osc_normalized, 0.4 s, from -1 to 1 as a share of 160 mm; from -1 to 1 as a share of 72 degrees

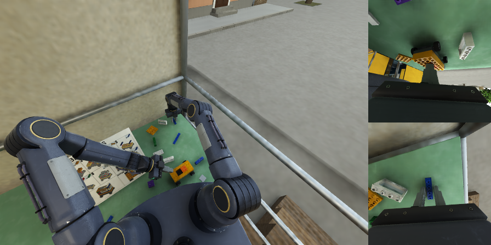R 677 -171 19, 0 0 -100, 8 -100 0, 22. L 290 -36 82, -20 -68 -71, 96 -28 0, 0. Base. Camera 45 -26 804, 58 -21 -79, -34 -94 0

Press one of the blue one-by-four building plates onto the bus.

[0.000, -0.004, -0.001, 0.000, 0.000, 0.000, 1.00, 0.000, 0.000, 0.000, 0.000, 0.000, 0.000, 1.00, 0.000, 0.000, 0.000]
